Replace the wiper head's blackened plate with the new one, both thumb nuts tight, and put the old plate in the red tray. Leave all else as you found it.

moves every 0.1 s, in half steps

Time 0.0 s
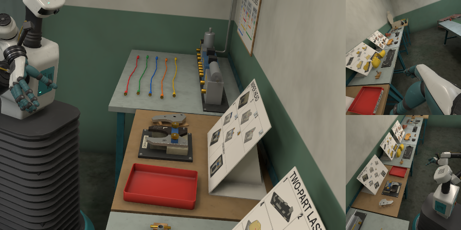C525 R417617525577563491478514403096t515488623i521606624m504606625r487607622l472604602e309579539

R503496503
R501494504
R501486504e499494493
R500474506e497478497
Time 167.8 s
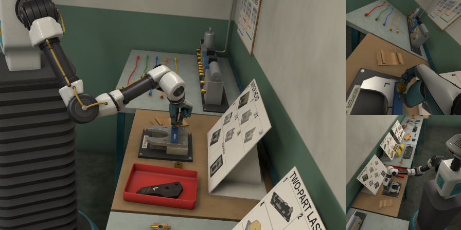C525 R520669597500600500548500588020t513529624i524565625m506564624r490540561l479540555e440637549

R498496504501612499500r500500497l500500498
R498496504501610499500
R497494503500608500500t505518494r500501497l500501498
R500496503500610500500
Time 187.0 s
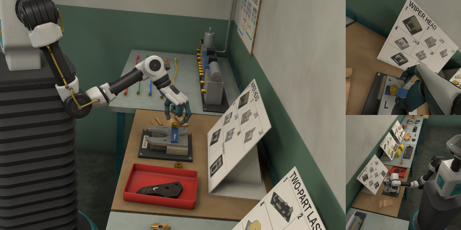C525 R520662594500600500594500465044t514516624i525576625m506575625r490540562l479540555e428648579

R504492436501424499500t501502500r500500502l500500502
R503496438500426500500r500500502l500500502
R500496441500428500500
R500496443501430501500l500500502
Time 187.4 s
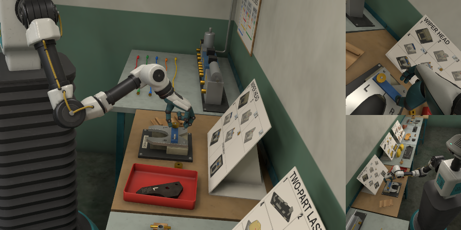C525 R522661581500600499598500517042t515518624i524576626m506575625r490540565l478539557e430639542

R501496445501430501500
R503496443501430501500
R504498439503430500500l501500501
R506496438503430500500
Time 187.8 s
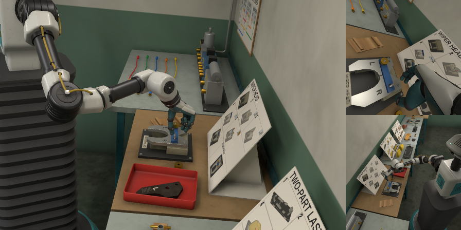C525 R522661568500600499574501568041t515519624i524576626m506575625r490540566l478539559e434614514

R507496439503432500500
R507496442501434501500
R506502441500430500500
R505512444500430500500
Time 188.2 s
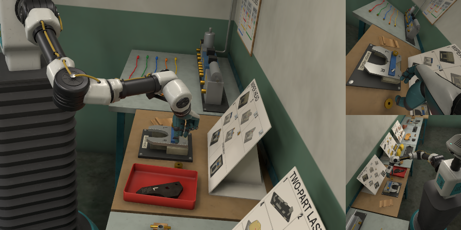C525 R524661555500600499534501594041t515519624i524576626m506575625r490540566l479539559e441605513

R503532456501440501500
R500548473501456501500
R498552489500476500500
R496542498
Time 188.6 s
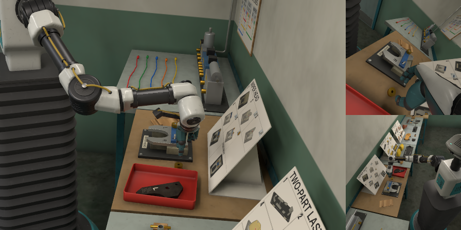C525 R524670549500600501502499600041t515519624i524576626m506575625r490540566l479539559e448614524

R496524501
hold
hold
hold
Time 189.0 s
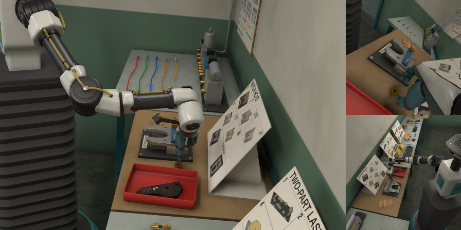C525 R524673549500600500502500600041t515519624i524576626m506575625r490540566l479539559e448616526

hold
R499498501
R497500500
hold
hold
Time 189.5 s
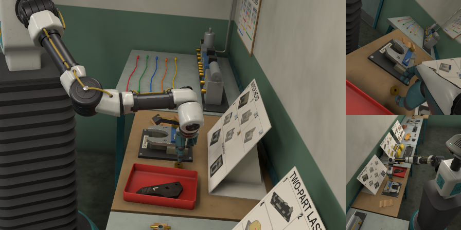C525 R524674548500600500502500600041t515519624i524576626m506575625r490540566l479539559e448616526

R499496501
hold
Rt500502500i500498500m500498500
R497508503t500504500i500497500
R497524503t500501500i500498500m500499500
R496536501
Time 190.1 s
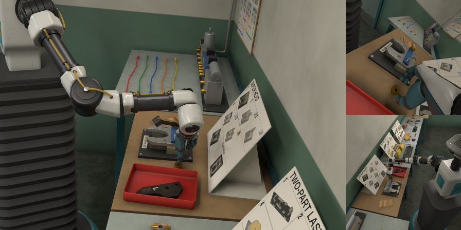C525 R524676549500600500502500600037t515521624i524573626m506573625r490540566l479539559e448617527

R497536500499502501500t500499500
R497532500
R497522503
R497512503
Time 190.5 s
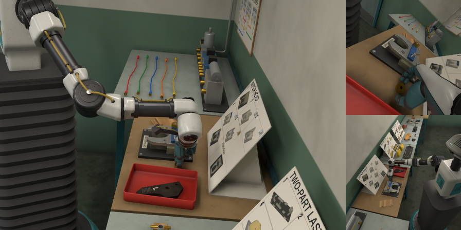C525 R524684548499600500503500600038t515520624i524573626m506574625r490540566l479539559e449620531

hold
hold
Rt500502500i500497500m500498500
Rt500512500i500488500m500488500
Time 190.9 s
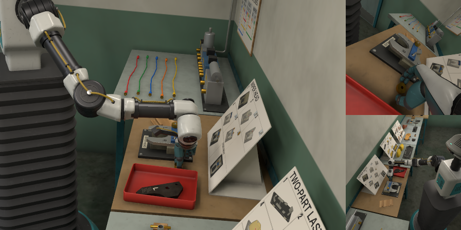C525 R524684548500600500503500600036t515521624i524571626m506572625r490540566l479539559e449620532

hold
Rt500510500i500493500m500495500
Rt500501499i499497499m500499499
Rt501508498i499494498m500497498r500500499l500500499
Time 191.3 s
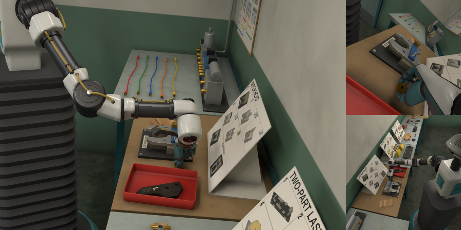C525 R524684548500600500503500600023t515526625i524565626m506565625r490540566l479539559e449620532

Rt502514496i498490497m500493497r500500497l500500497
Rt502518495i499490497m500492497
Rr500500497
Rt502518495i498489497r500500497l501501498
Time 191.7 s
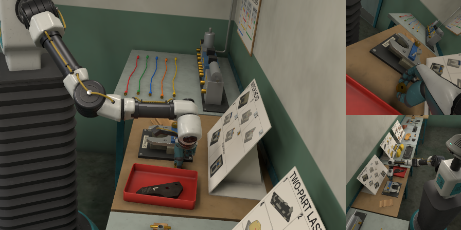C525 R524684548500600500503500600021t515528624i525564626m507564625r490540563l479539557e449620532

Rl501501498
Rr500500497l501501498
Rr500500497l500500498
hold
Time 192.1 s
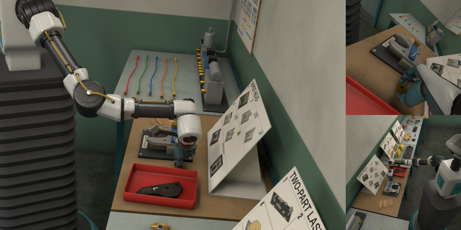C525 R524684548500600500503500600021t515528624i524564626m507564625r490540559l479540554e449620532

R499490501r500501497l500500498
R499470501
R497444500
R497416500m499493498r499501499l500501499
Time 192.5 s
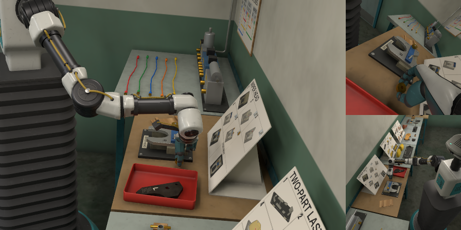C525 R524677548500600500503500600021t515528624i524564626m507564625r490541557l479541552e448618529

R495404510500494500500
R493406534500476500500
R487428560500460500500r500502499
R486458583500450500500
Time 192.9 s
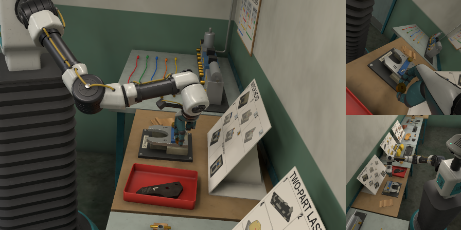C525 R523661556500600499484501599021t515528624i524564626m506563625r490542556l478541551e450614526

R485484590501450501500
R486496583501456501500
R488498567500464500500
R489506548500472500500
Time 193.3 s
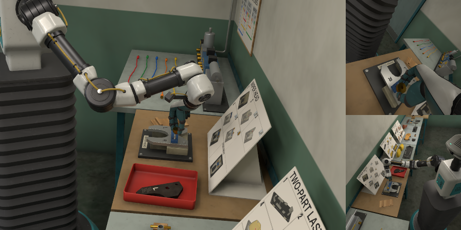C525 R520661572500600500456500590021t515528624i524564626m506563625r490543556l478541551e456620541

R492508529500480500500
R494506514500488500500
R497500506
hold
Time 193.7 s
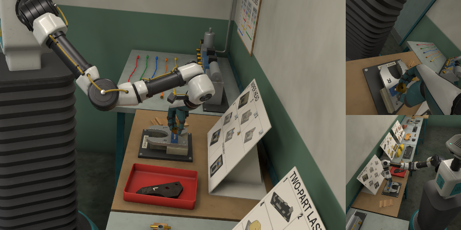C525 R520663574500600500449500586021t515528624i524564626m506563625r490543556l478541551e457622547

hold
R496502504
R494508505
R496510504
R496510501
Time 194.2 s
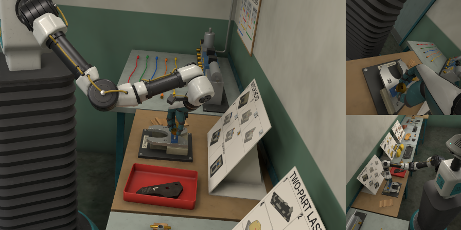C525 R520664575500600500449500586021t515528624i524564626m506563625r490543556l478541551e457623547

R497510500
R497510500
R499508501
R497508503
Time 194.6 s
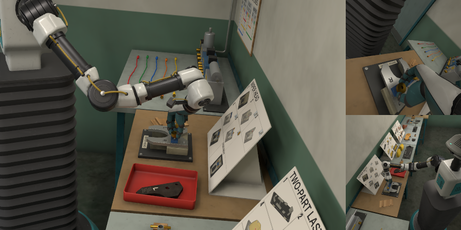C525 R520667575500600500449500586021t515528624i524564626m506563625r490543556l478541551e457624548

hold
hold
R497500500500544500500t502520494
R497500500500588500500t502521493i499488496
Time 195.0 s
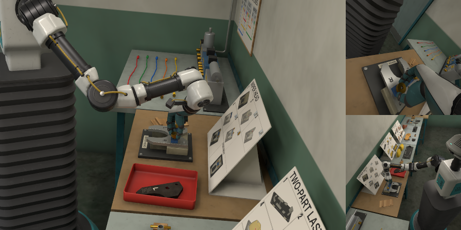C525 R520668575500600500458500591020t515528624i524564626m506563625r490543556l478541551e455624546

R496500498500608500500
R497500500500606500500i498488496
R497500503500602500500
R497500503501596499500
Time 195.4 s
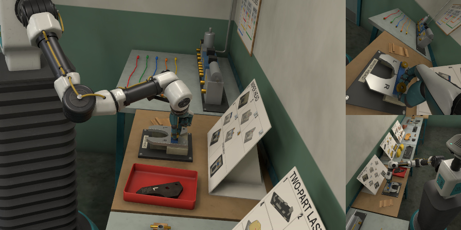C525 R520668574499600499529501596020t513528624i525564626m506564625r490543556l478541551e440623526

R497498503501592499500
R497498503501590499500
R497500503500590500500
R497498503499596499500
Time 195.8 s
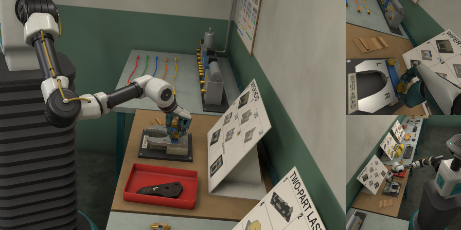C525 R519668574499600500581500559020t513529624i524564626m506564625r490543556l478541551e429627523

R497498503499602499500t505520494i498487496m500492497
R500498503499608499500
R499498501499612501500
R497498503499614501500
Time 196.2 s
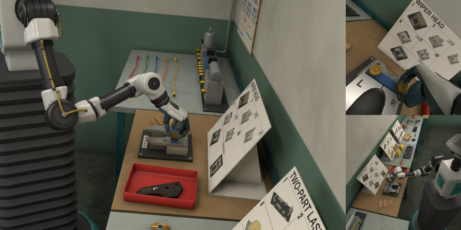C525 R519668574500600501600500490020t514528624i525564626m506564625r490543556l478541551e424643546

R499498501499614501500
R499498501497612500500
R499498501497614500500
R497498503499614501500
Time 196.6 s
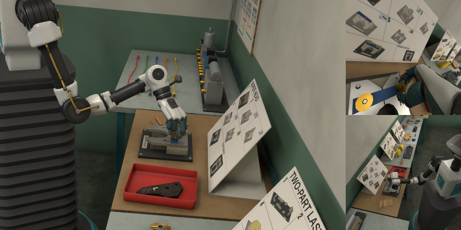C525 R519668574500600501563500422020t514528624i525564626m506563625r490543556l478541551e430647572

R499498501499610501500t504518495i497489497m500494498
R499498501499576501500t502507498i499495499m500497499
R499498501499530501500t500499500i500501500m500501500
R499498501500470500500t500497500i501503500m500503500
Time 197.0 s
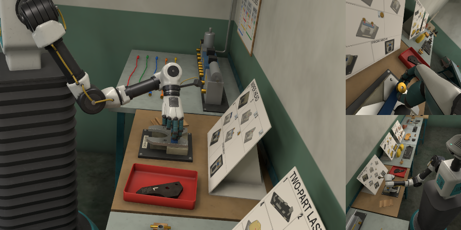C525 R519668574500600500515500401022t514527624i525564626m506564625r490543556l478541551e440642581

R499498501500418500500t500496500i500505500m500505500
R496498501500390500500t501493500i500510499m500508500r500498503l500499502
R496494501500382500500t501495500i499507499m500508500r500497504l501497503
R497494500501382499500t501498500m500504500r500498506l500498505
